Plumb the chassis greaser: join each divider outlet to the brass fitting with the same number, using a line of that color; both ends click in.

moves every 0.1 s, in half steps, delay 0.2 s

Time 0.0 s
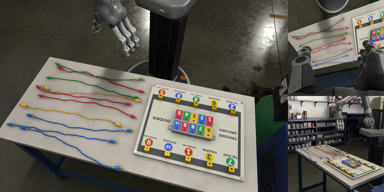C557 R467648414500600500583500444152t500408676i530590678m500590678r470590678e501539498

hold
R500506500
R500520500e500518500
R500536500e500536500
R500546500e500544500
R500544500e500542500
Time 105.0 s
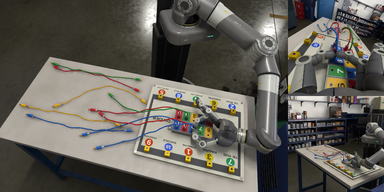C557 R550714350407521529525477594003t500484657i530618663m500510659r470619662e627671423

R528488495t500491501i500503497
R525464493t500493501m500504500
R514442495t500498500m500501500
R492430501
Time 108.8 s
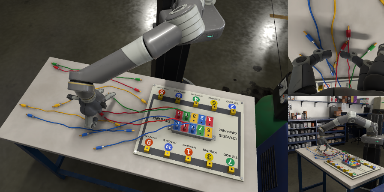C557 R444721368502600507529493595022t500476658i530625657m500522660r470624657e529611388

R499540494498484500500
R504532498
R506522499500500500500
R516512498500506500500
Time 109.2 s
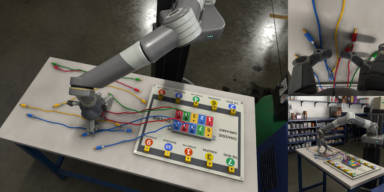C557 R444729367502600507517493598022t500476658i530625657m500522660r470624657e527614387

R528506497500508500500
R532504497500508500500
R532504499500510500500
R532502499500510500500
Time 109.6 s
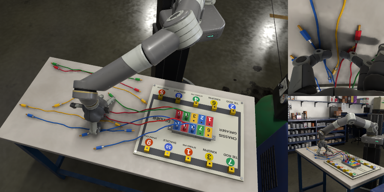C557 R449731367502600507522493597021t500476658i530625657m500521659r470624657e530614386

R534502497500508500500
R532502495500508500500m500501501
R530500495500510500500
R532500495500510500500
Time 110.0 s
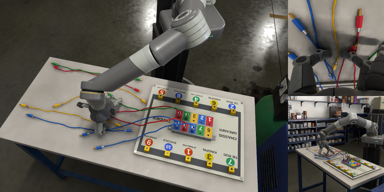C557 R455731366502600507528493596022t500476658i530625657m500522660r470624657e536613386

R531500493500510500500
R529500491500510500500
R527500493500510500500
R523500494500508498500
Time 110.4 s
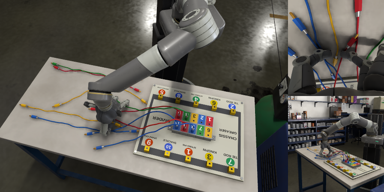C557 R461731364502600506535493593022t500476658i530625657m500522660r470624657e542613385

R518500494500506498500
hold
hold
Rt500504500m500495500
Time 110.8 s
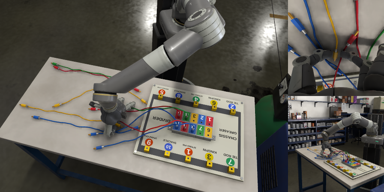C557 R466731363503600506540493591022t500476658i530625657m500522660r470624657e545612385

Rt500505500
Rm500495500
Rt500504500m500495500
Rt500503500m500495500
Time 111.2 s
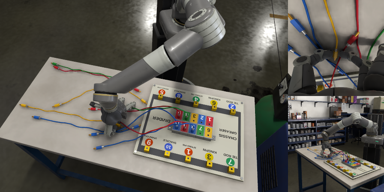C557 R466731363503600506540493591014t500480658i530625657m500518660r470624657e545612385

Rt500503500m500495500
Rt500504500m500495500
Rt500504500m500495500
Rt500501498i500499501m500497498
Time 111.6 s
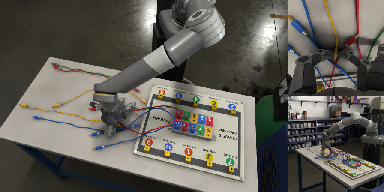C557 R466731363503600506540493591007t500483659i530625657m500513661r470624657e545612385

Rt500503497i500495504m500494496r500496504
Rt500504497i500493506m500493496r500493506
R496500502i500492506r500493506
R490496505i500492506m500493497r500494504
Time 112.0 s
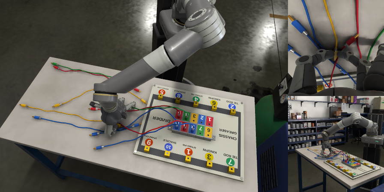C557 R466731363503600506540493591005t500483658i530622659m500512660r470623658e545612385

R481496510t500505498i500492506m500492496r500493505
R473494513i500492505m500491496r500492506
R469492513t500506497i500492505m500491495r500492505
R471488511i500492505m500490495r500492505
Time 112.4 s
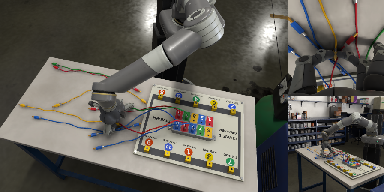C557 R463730365503600506540493591005t500483658i530613666m500512660r470614665e542612385

R481482508t500507497i500492504m500489494r500493504
R488474505i500492504r500492505
R496474502i500492504r500492504
R500478502
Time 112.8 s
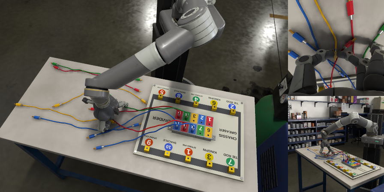C557 R457726367503600506540493591005t500484658i530601672m500512661r470604672e539610386

R500486500i500495503r500496502
Rr500496502
R500500500
hold
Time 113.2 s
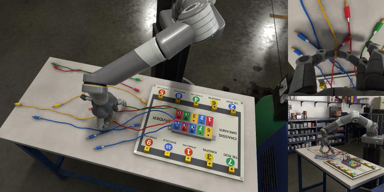C557 R457723367503600506540493591005t500484658i530596676m500512661r470597675e539608387

hold
hold
hold
hold
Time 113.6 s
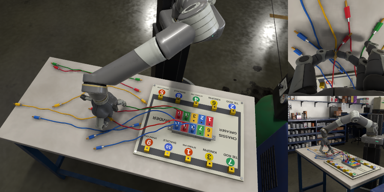C557 R457723367503600506540493591005t500484658i530595676m500512661r470595676e539608387

hold
R500484500t500508495i500502499m500486492r500501499
R504466502500498502500t500513492i500504498m500479486r500503498
R512442503505492510500m500478486r500504498
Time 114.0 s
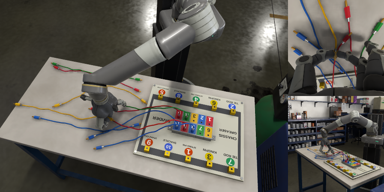C557 R457722367503600506540493591005t500484658i530595676m500512661r470595676e539608387

R520424502508488515500t500514491m500478485
R536416502513486525500m500477485
R547414503515482533500t500515491m500476484
R554424501516480537500e636482529
